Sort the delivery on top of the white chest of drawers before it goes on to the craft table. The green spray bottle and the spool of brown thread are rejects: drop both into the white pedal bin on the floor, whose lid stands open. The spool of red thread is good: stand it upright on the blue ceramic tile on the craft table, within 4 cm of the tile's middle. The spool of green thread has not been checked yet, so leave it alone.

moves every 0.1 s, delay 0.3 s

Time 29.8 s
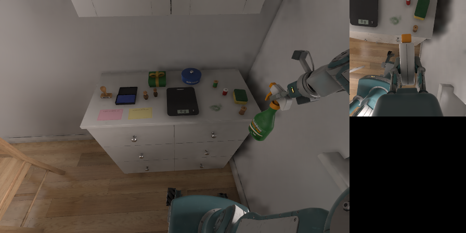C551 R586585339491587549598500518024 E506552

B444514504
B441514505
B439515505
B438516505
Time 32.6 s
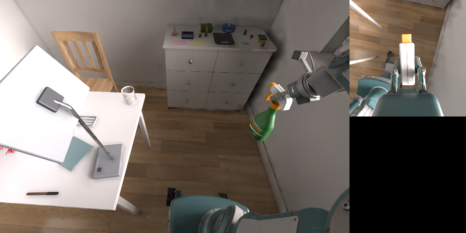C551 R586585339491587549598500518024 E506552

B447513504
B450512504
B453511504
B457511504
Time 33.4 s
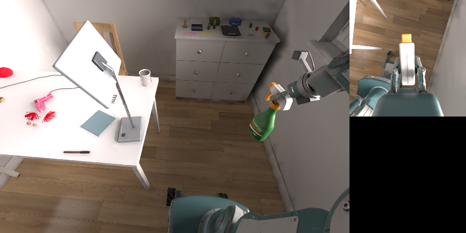C551 R586585339491587549598500518024 E506552

B474507502
B477506502
B481504501
B485503501
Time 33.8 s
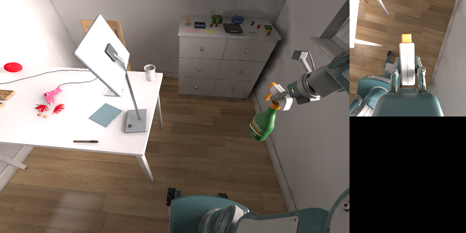C551 R586585339491587549598500518024 E506552

B489503501
B492502501
hold
B498503501
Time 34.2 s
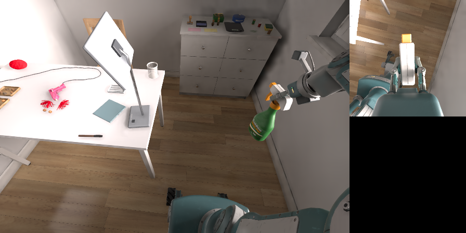C551 R586585339491587549598500518024 E506552

B496510505
B491519511
B486528516
B482536520
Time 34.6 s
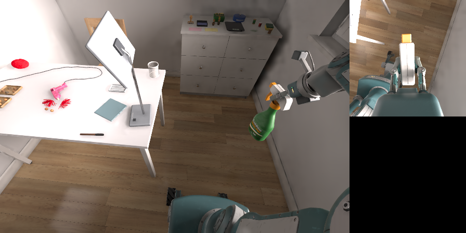C551 R586585339491587549598500518024 E506552

B479543524
B476548527
B473552530
B470556533
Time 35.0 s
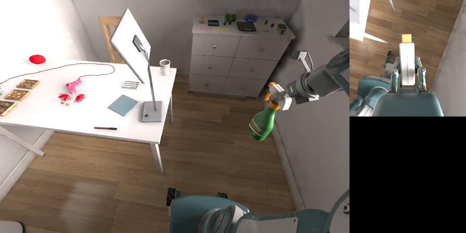C551 R585585339491587549598500518024 E506552

B469559535
B469560535
B469560535
B469560535
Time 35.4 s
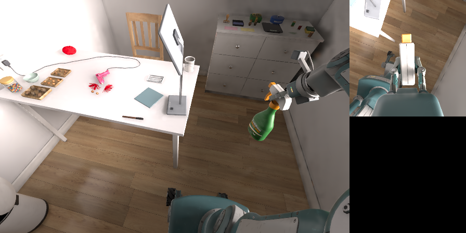C551 R585585339491587549598500518024 E506552

B470558534
B471555532
B474550529
B478543525
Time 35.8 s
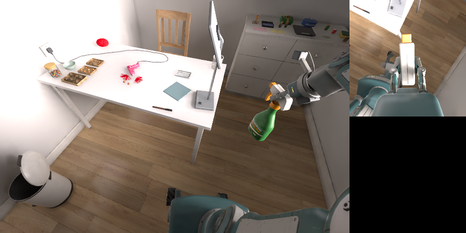C551 R586585339491587549598500518024 E506552

B482536521
B485529517
B489522513
B494513508
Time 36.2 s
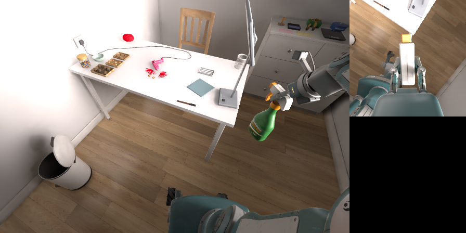C551 R586584339491587549598500518024 E506552

B498506504
B501504503
B504508506
B506516510
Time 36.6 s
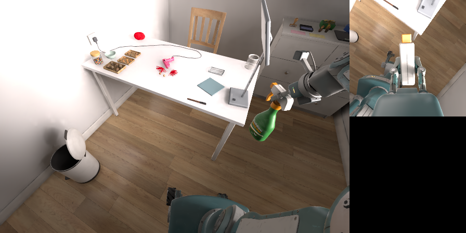C551 R587584339491587549598500518024 E506552

B508523514
B509529519
B511534523
B513538526
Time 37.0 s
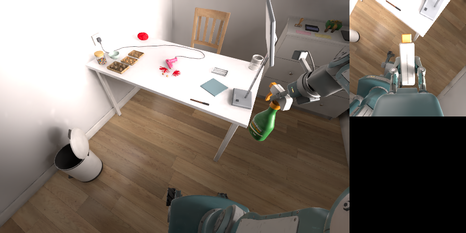C551 R585585339491587549598500518024 E506552

B515543530
B516547533
B517552536
B518555538
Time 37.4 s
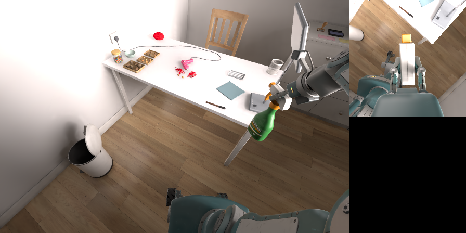C551 R585585339491587549598500518024 E506552

B519559541
B520563544
B521565545
B521567547
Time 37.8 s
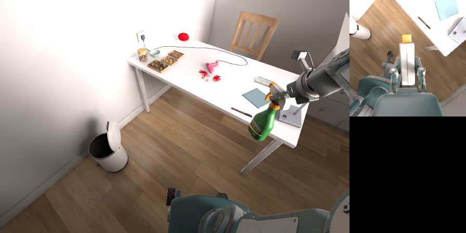C551 R585585339491587549598500518024 E506552

B521568547
B522570548
B522569548
B522569548
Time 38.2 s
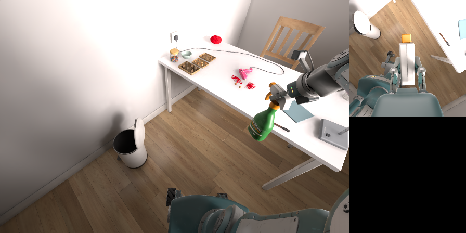C551 R585585339491587549598500518024 E506552

B522568547
B521567546
B521565545
B520562543
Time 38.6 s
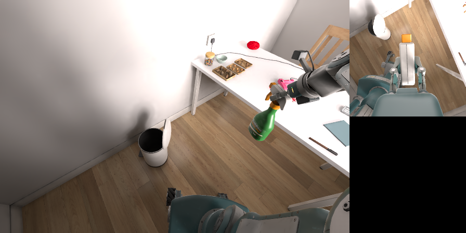C551 R586585339491587549598500518024 E506552

B519560542
B518557539
B518553537
B516548534
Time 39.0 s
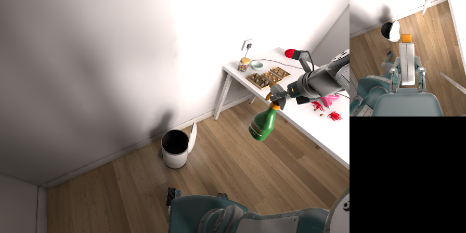C551 R586585339491587549598500518024 E506552

B515544531
B513539527
B512533523
B509528520
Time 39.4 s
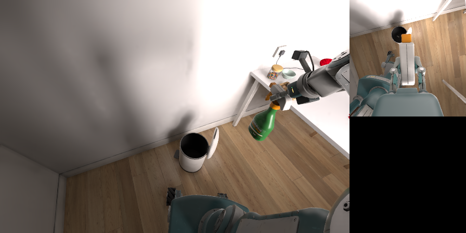C551 R586585339491587549598500518024 E506552

B507522516
B506516511
B504510507
hold
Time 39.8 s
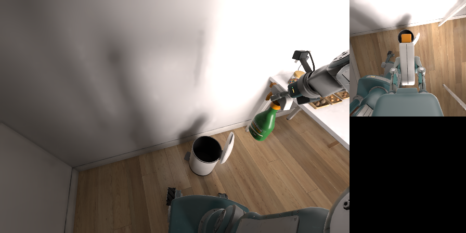C551 R586584339491587549598500518024 E506552

hold
hold
hold
hold
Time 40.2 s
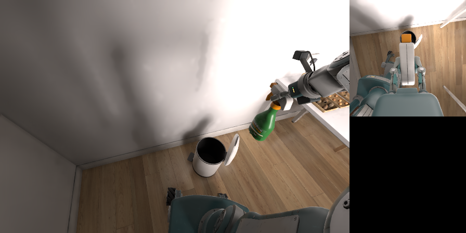C551 R587584339491587549598500518024 E506552

hold
R498508508499500500500
R496519518498499500500
R494529527497498499500
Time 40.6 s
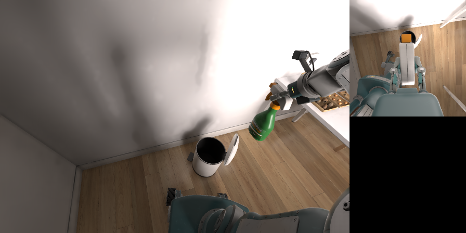C551 R586585339491587549598500518024 E506552

R493534531497499499500
R492537533497499500500
R491538534497498500500
R492538533497498499500
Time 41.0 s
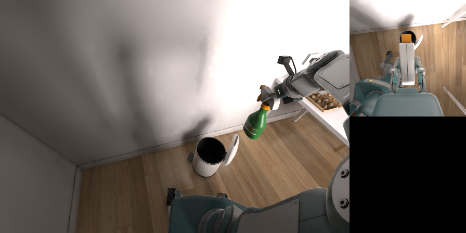C551 R584595348491588546598499520024 E506552

R493538532497499499500
R493540531498499500500
R493540530498499500500
R493542528497499500500
